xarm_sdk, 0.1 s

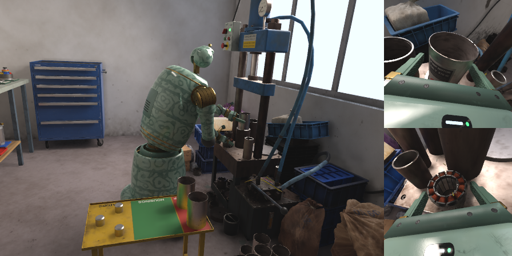R 590 152 484, 84 20 -51, 24 -97 1, 102. L 697 118 667, 77 -57 -28, -59 -81 0, 110. Base. Camera -408 -1512 1141, 37 89 -28, 93 -37 5
right.set_servo_cartesian([589.8, 151.5, 484.1, 178.9, -59.5, 14.7])
right.set_gripper_position(786)
left.set_servo_cartesian([696.8, 118.1, 666.7, -179.4, -73.8, -37.0])
left.set_gripper_position(850)
base.move(0.0, 0.0, 0.0)

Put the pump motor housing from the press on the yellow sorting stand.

right.set_servo_cartesian([601.9, 154.4, 476.3, 179.3, -59.4, 14.5])
left.set_servo_cartesian([707.8, 110.3, 662.8, -179.5, -73.8, -36.3])
